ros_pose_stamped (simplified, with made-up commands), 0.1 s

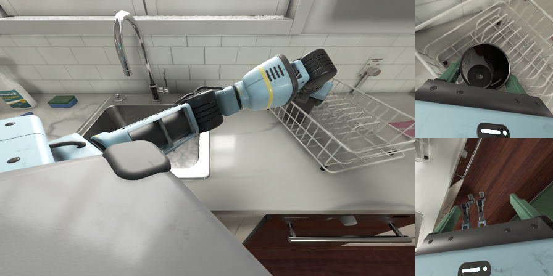R 459 -251 1187, 0 0 -100, 0 -100 0, 110. L 787 154 1025, 70 7 -71, 8 -100 -1, 83. Camera 169 57 1319, 50 50 -71, 71 -71 0
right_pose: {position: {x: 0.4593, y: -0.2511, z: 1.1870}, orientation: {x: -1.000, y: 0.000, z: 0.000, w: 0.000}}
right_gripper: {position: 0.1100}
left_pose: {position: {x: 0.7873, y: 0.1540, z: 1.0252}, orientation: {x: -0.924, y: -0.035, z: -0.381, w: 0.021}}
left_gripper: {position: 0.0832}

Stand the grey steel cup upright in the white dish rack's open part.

right_pose: {position: {x: 0.4593, y: -0.2511, z: 1.1871}, orientation: {x: -1.000, y: 0.000, z: 0.000, w: 0.000}}
left_pose: {position: {x: 0.7873, y: 0.1539, z: 1.0257}, orientation: {x: -0.923, y: -0.035, z: -0.382, w: 0.021}}
left_gripper: {position: 0.0685}
